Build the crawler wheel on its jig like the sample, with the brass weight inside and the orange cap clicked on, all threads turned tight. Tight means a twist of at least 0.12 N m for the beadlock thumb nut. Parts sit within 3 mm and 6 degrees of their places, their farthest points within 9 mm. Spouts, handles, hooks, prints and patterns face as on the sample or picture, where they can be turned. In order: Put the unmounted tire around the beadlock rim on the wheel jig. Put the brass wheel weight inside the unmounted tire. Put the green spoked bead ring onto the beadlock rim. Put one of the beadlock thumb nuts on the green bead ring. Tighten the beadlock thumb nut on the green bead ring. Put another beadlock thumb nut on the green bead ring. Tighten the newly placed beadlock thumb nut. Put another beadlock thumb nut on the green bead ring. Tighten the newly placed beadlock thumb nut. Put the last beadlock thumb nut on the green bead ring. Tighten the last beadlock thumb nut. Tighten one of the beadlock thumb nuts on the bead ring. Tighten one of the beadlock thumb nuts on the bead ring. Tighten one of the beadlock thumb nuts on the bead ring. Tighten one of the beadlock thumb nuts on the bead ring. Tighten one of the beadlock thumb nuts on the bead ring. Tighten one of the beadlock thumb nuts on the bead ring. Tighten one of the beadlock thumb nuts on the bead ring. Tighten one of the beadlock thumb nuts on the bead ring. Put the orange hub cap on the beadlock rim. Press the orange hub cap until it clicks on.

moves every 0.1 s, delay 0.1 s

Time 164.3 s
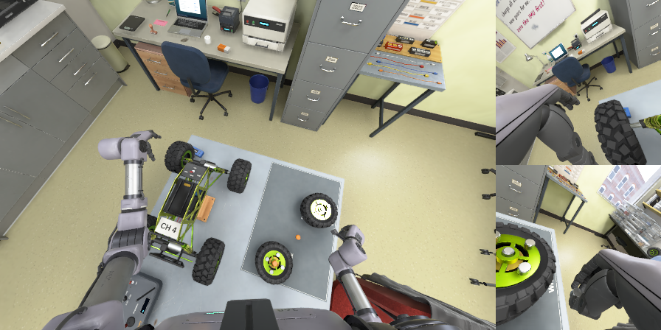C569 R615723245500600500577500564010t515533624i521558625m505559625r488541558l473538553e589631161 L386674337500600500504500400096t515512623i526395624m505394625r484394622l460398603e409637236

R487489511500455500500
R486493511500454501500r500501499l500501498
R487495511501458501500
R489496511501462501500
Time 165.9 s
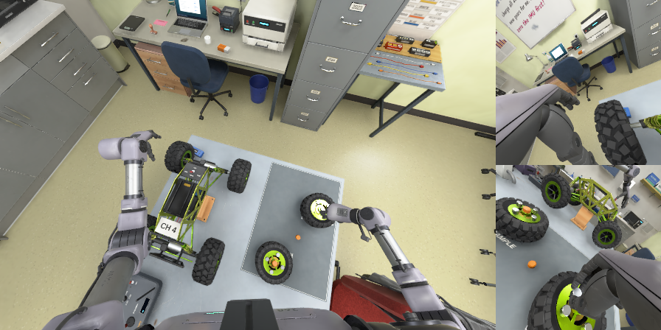C569 R595716262500600501402500520010t515533624i521558625m505559625r488542556l472540551e612626189 L386674337500600500504500400096t515512623i526395624m505394625r484394622l460398603e409637236

R485501512499453500500
R486501512498453499500
R486502511498453499500
R487503510499454499500
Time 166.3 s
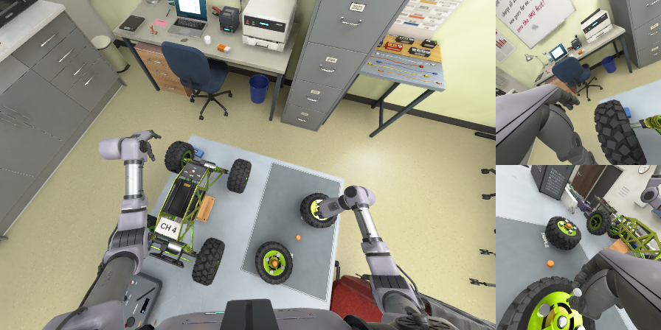C569 R588716267499600501414500449010t514532624i521557625m505558625r488543555l472540551e593642209 L386674337500600500504500400096t515512623i526395624m505394625r484394622l460398603e409637236

R489507508499455499500
R492510505499460498500
R495509503498470498500
R498506501499481498500
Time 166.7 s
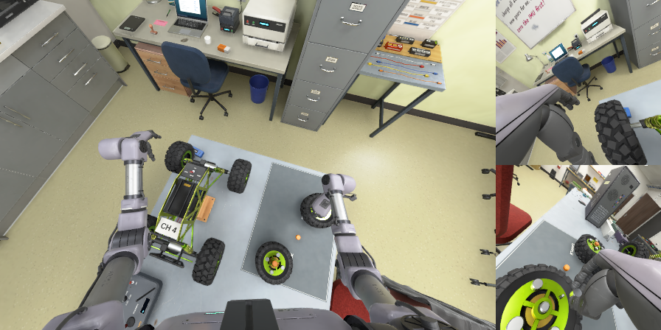C569 R585720270499600501453500412010t514532624i521557625m505558625r488543555l472540551e576647220 L386674337500600500504500400096t515512623i526395624m505394625r484394622l460398603e409637236

hold
hold
R501500500499500499500
R500500500
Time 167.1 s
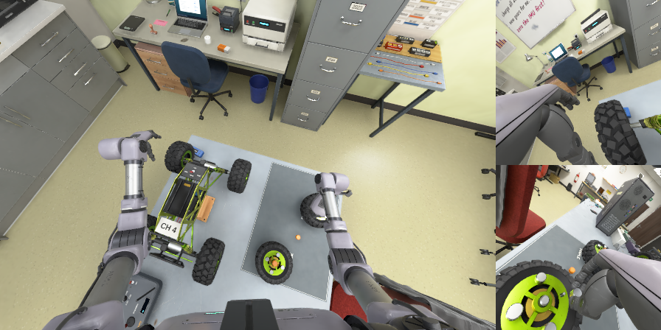C569 R585720270500600500459500409010t514532624i521557625m505558625r488543555l472540551e573648221 L386674337500600500504500400096t515512623i526395624m505394625r484394622l460398603e409637236

hold
hold
hold
R501500499
hold
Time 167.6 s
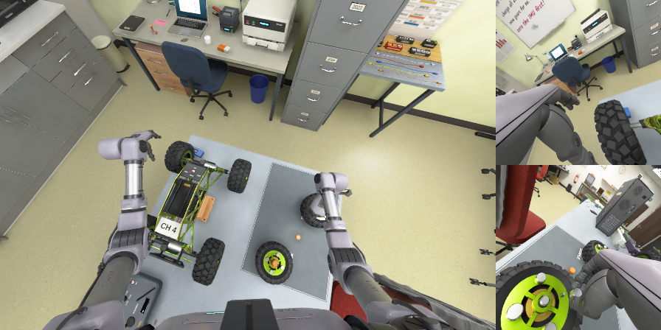C569 R585720270500600500460500409010t514532624i521557625m505558625r488543555l472540551e573648222 L386674337500600500504500400096t515512623i526395624m505394625r484394622l460398603e409637236

hold
hold
R501502499500496500500
R503503497500491500500t503515496m500494498
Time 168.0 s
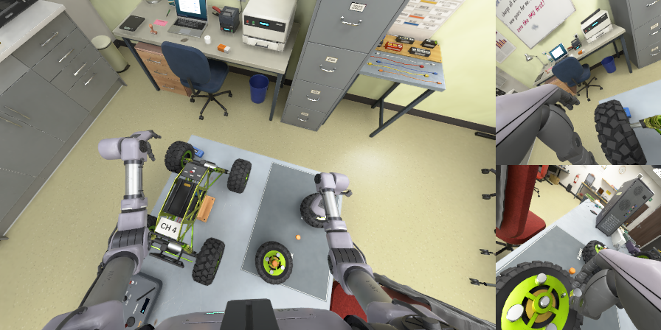C569 R585721270500600500461500408010t514532624i521557625m505558625r488543555l472540551e573648221 L386674337500600500504500400096t515512623i526395624m505394625r484394622l460398603e409637236

R505506496500486500500
R506509496500485500500
R505512497500489500500
R502512499
